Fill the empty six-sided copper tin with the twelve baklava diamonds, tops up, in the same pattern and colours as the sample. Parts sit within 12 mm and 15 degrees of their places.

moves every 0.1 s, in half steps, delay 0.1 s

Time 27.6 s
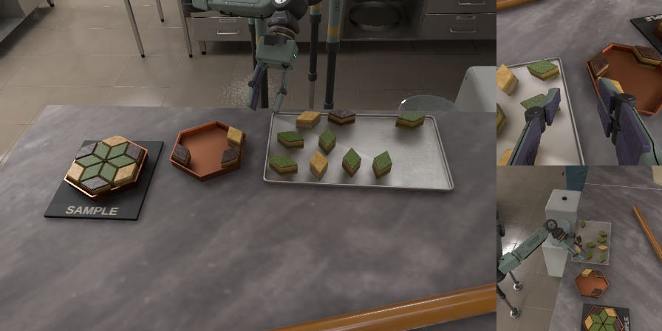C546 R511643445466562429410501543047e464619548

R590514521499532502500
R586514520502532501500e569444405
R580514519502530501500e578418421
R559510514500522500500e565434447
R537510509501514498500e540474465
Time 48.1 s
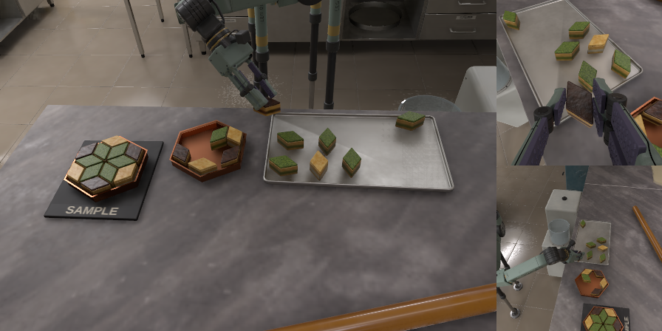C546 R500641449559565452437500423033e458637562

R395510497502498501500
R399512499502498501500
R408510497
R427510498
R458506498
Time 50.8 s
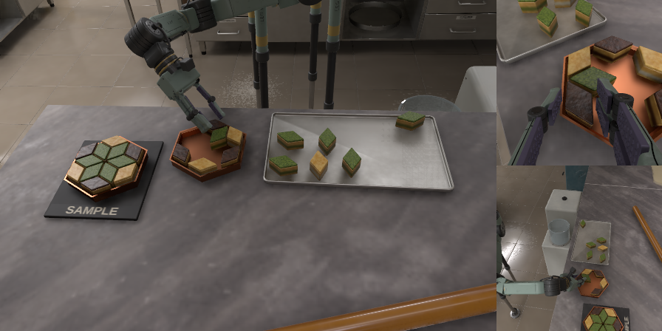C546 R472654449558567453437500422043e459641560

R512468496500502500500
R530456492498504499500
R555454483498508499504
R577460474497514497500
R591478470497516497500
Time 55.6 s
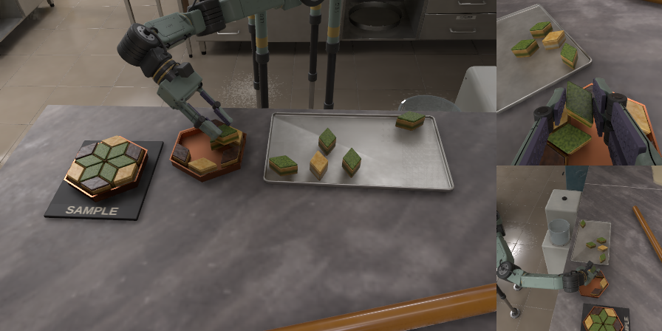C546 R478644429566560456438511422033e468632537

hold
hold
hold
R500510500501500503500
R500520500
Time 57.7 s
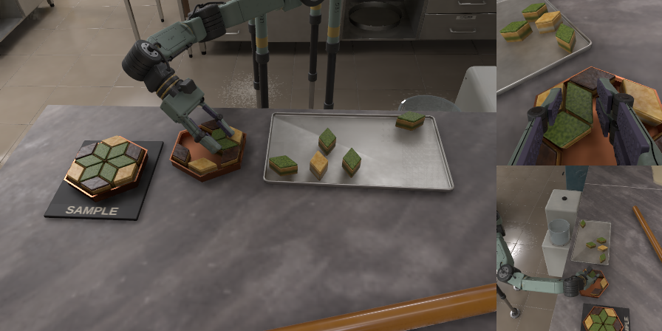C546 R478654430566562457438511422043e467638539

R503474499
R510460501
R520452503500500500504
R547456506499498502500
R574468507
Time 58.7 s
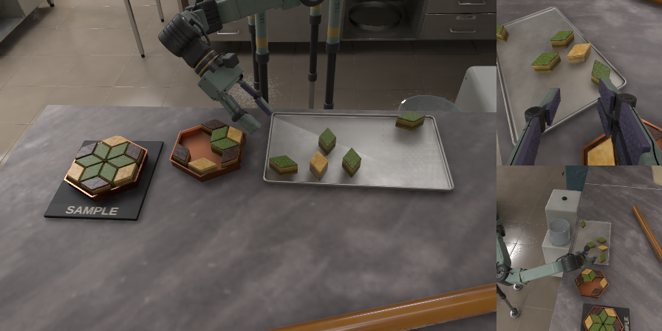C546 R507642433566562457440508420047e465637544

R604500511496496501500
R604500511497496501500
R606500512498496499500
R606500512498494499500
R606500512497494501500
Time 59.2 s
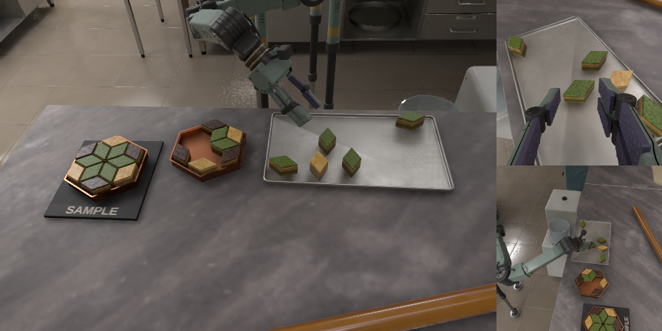C546 R535642437567562458443506418047e466637541

R604502511497496501500
R606502512497496501500
R604504513497496501500e516474472
R604508513497496501500e519474469
R606512512497496501500e523482464
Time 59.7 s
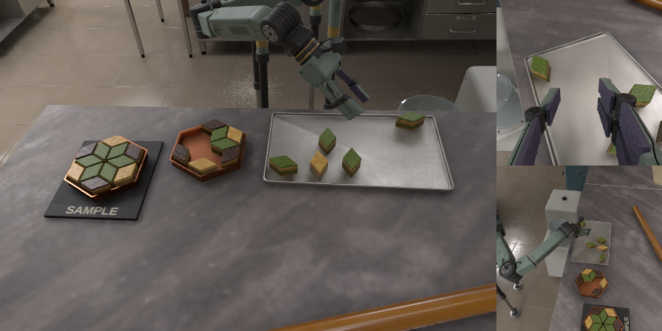C546 R563643440567562459446503416047e471631533

R606514512497496501500
R596514510496496501500
R583514510
R559512508
R532506505
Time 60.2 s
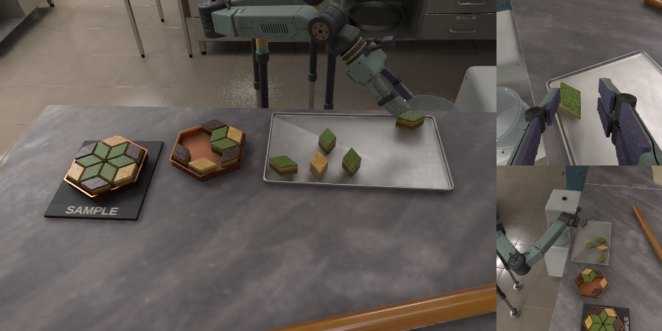C546 R588647444568562460449501414047e478627523

R510502501
R503502499500498500500
hold
hold
R500508500
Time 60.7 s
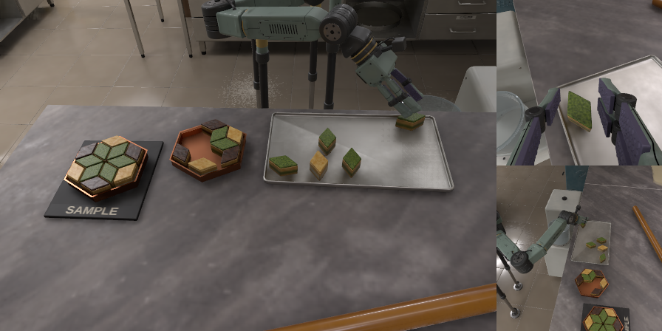C546 R591648444568562460449500414047e479627522

R500518500
R498528499
R498530499
R500524500
R500516500
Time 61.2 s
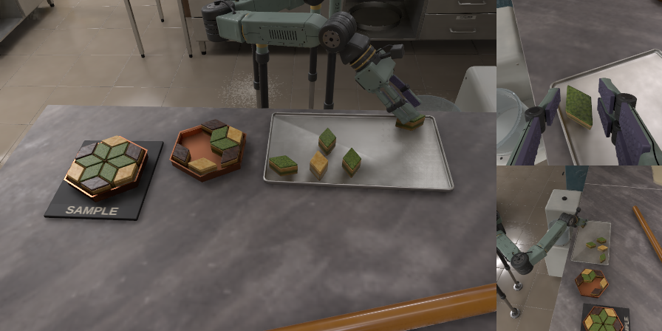C546 R591653444568562460449500414047e479630523

hold
hold
R500500500
hold
R500500500499500502484
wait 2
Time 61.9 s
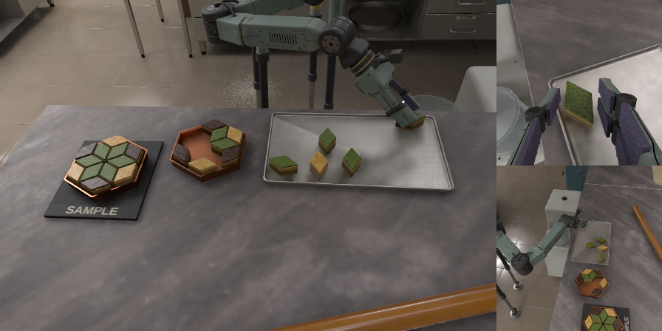C546 R591655444568562460449500414044e479630523

hold
hold
hold
R500498500500500500496
R492486499501502498500
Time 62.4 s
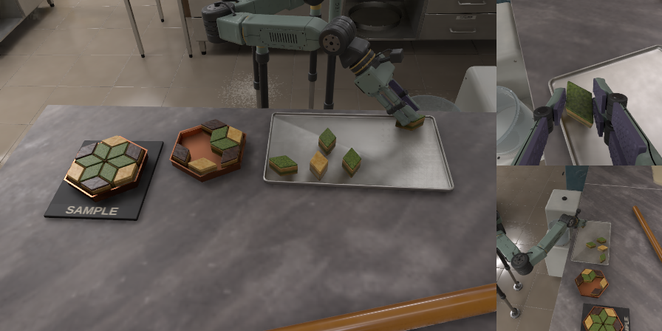C546 R591655444568562460449500414033e479630523

R480470497501506498500
R449452493501514498500
R424442488501522498500
R403448485501528498500
R394460482501532498500
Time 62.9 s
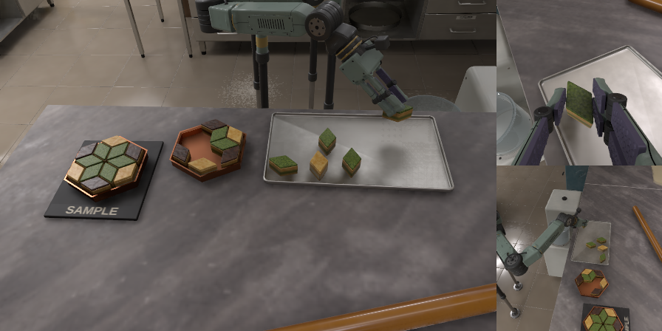C546 R575643441562561450436501423033e472624531

R392480481501532496500
R390492483501532496500
R390498483501532496500
R388500482501532498500
R391500483501532498500
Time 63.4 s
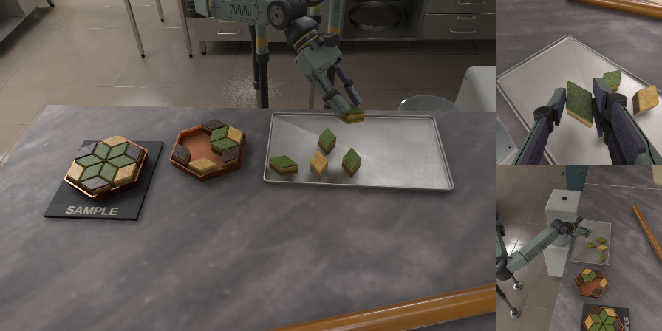C546 R546640436547560435417504445033e464622547

R391500483501532496500
R390500483501532496500
R388502482503532497500
R388500482503532499500
R393500484501532498500
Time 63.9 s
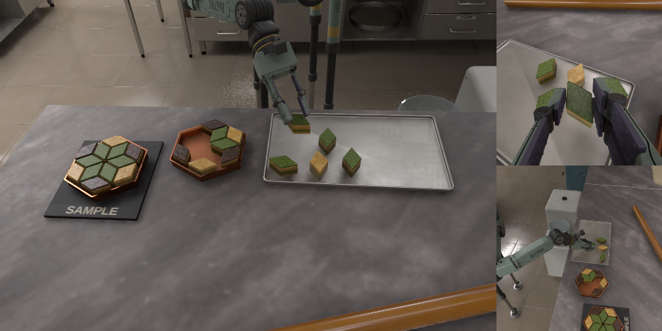C546 R516640431528560425405508471033e461621557

R391504485501532498500
R389506485501532498500
R387510484501534496500
R391510483501532496500
R399510486501530498500
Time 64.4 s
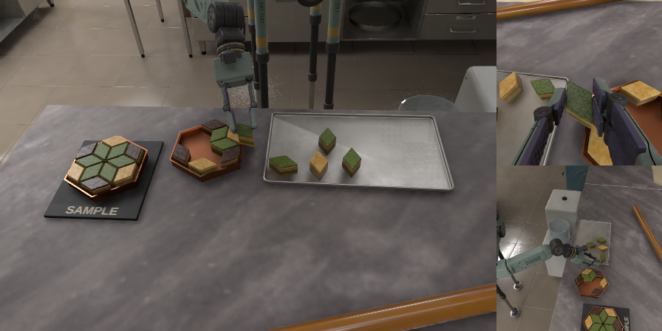C546 R487642426507561421401511500033e460620561

R411510488500528500500
R437506493500520500500
R466504494500510500500
R488502498500504500500
hold
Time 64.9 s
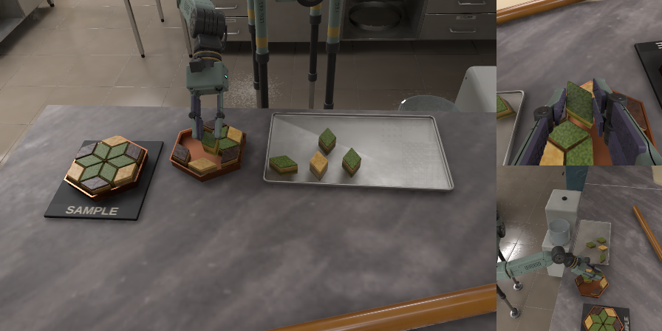C546 R473644424496561421402512515033e460620561

hold
hold
R502508501502500501500
R502518501503500499500
R504530499503500499500
R504536499
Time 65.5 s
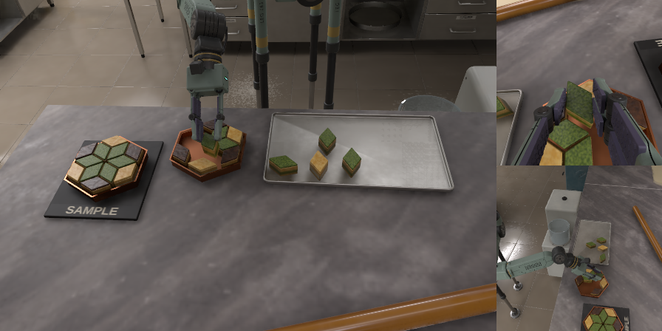C546 R473646424496562422402512515033e460621560

R504532499
R503528499
R502520501
R502512501
hold
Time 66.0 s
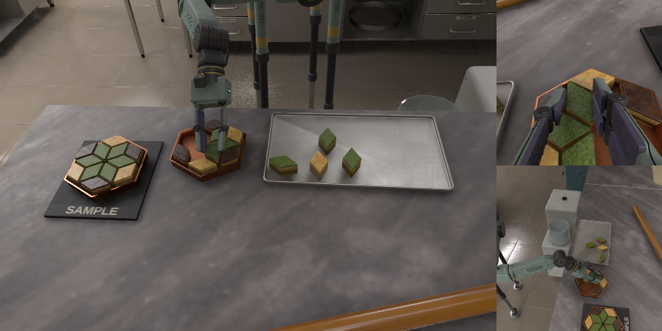C546 R474654424496562422402512515033e459624560

hold
hold
R500500500500500500510
hold
hold
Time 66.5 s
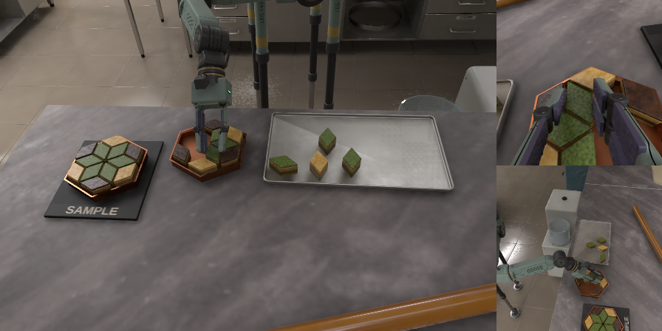C546 R474654424496562422402512515040e459624560

hold
R500494500
R500482500
R505468498
R513454498500502500500e506466494
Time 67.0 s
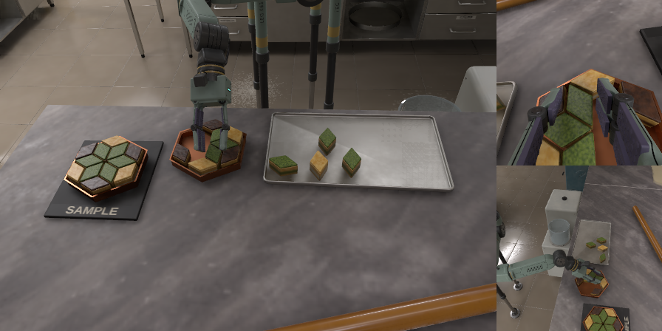C546 R474650424496562422402512515043e459623560

R534454495501506503504
R561460489501512503500
R586476485501516504500
R599488484501520504500
R605498484501520504500
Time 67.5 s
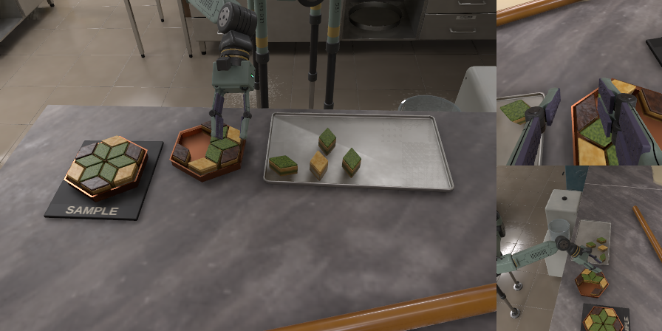C546 R492642421485563423404509526047e465611551

R603500483501520504500
R605500484502520505500
R603500483502522505500
R608504483501522504500
R608506483501520504500e573504407
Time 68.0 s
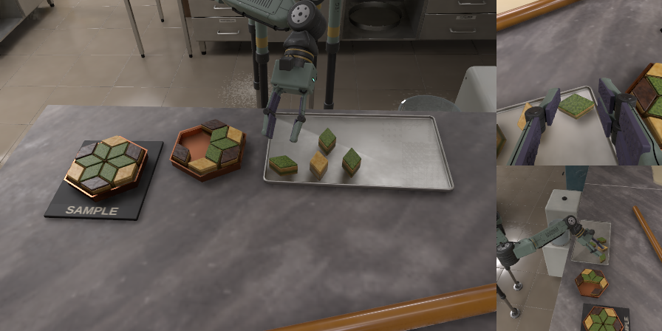C546 R520643417468562429410505544047e480604529

R603510485502520505500e578516409
R607514484502520505500
R603516485501520504500
R594514486501518504500
R572512489501514503500
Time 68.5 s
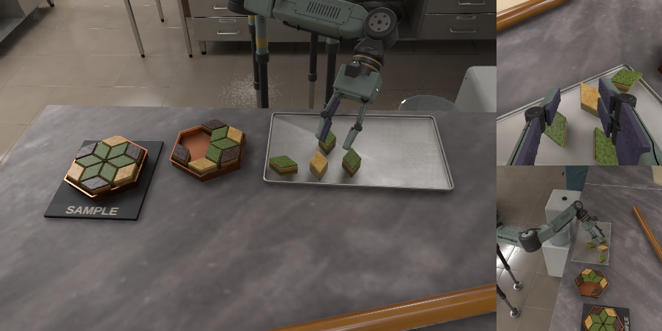C546 R546646414453562437420501560047e503607508

R546510495
R520506498500504500500
hold
hold
hold
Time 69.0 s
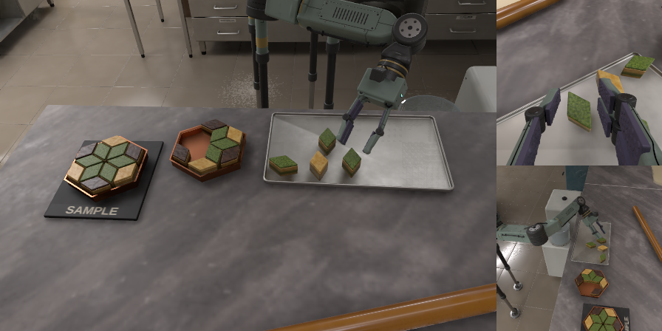C546 R553647413450562439422500563047e510607504

R502510501
R502520501500498500500
R500528500
R498528499
R500524500
R502518501
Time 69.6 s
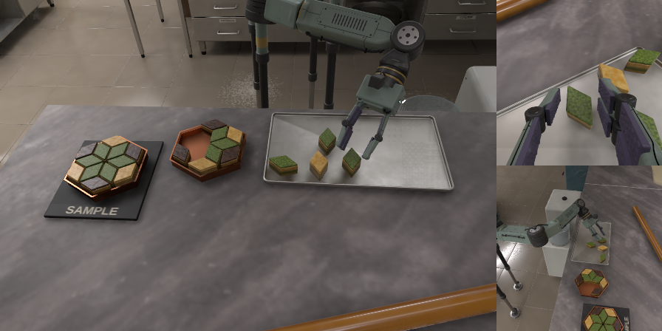C546 R553653413451562438422500562047e510610503

hold
R500502500
hold
hold
R500500500500500500484
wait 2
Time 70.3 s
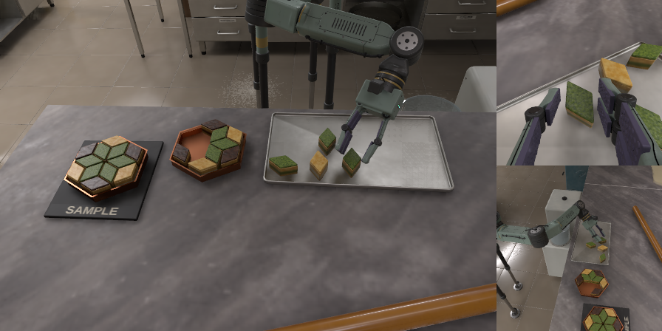C546 R553655413451562438422500562046e510611503

hold
hold
hold
R496492501
R489478502500502500496
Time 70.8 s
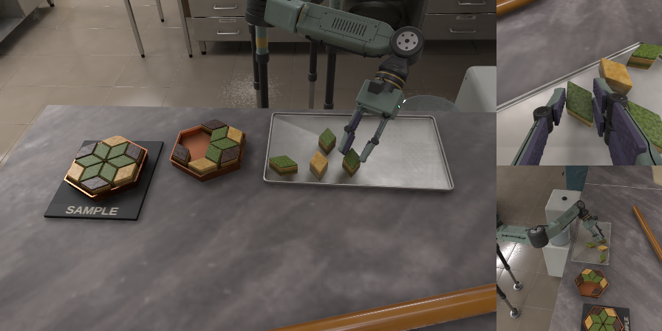C546 R553655413451562438422500562034e509611503

R469460504498506499500
R442446509498510499500
R418446512498514499500
R404452515496518499500
R399470516497518497500
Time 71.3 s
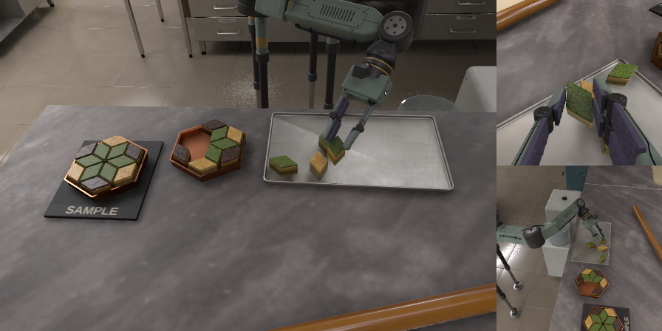C546 R539643415446561442427502569033e501605510

R401486516497518497500
R399498516496518499500
R397500517496518499500
R399500516496518499500
R399500516496518499500
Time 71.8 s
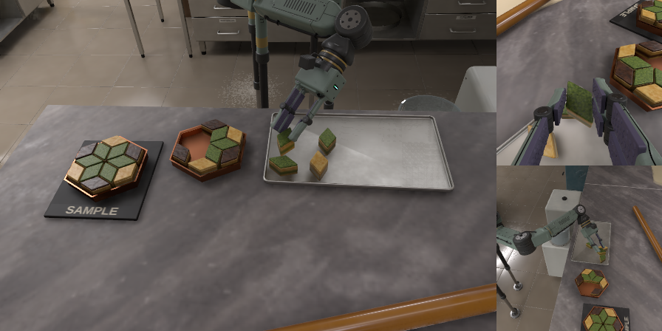C546 R512640419439561449439506579033e489605519

R397502515496518499500
R397504517497518497500
R397508517497518497500
R399510518496518499500
R406512516498516499500
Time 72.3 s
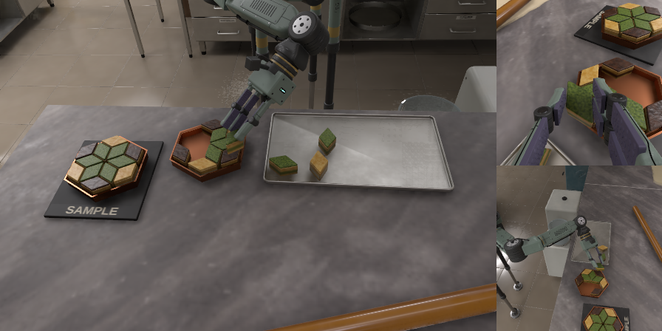C546 R484641423433561458454510588033e480607528

R414510515498514499500
R430508512498512499500
R458506506498508499500
R482504502498504499500
R496502501
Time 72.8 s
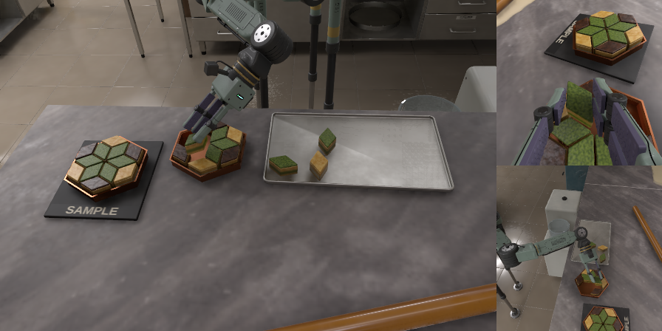C546 R467644425429561464463512592033e476609531

hold
hold
R500508500
R500518500501500503500
R501528498
R503534497
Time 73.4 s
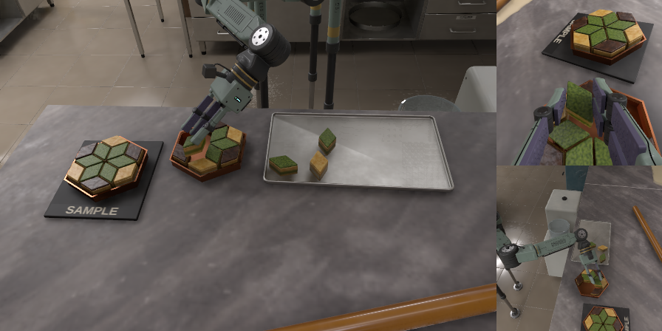C546 R466646425429560464463511592033e476610531

R503534497
R501528496
R501520498
R500512500
hold
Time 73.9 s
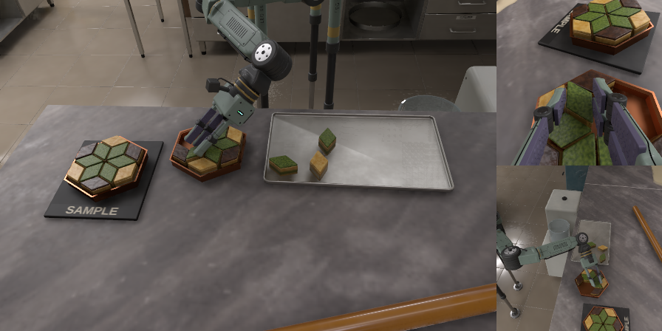C546 R467654425429560464463511592033e476614530

hold
R500500500
hold
R500500500500500500510
hold
hold
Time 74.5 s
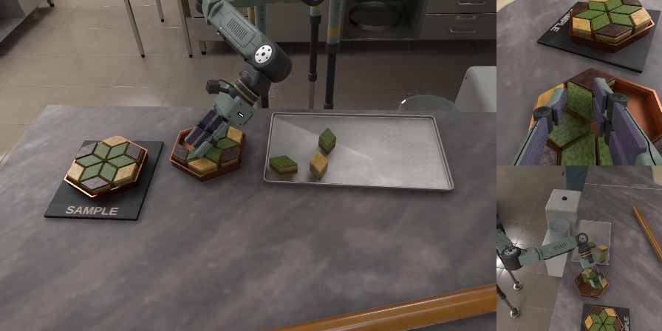C546 R467654425429560464463511592040e476614530

hold
R500498500
R500488500
R503474499
R507460498
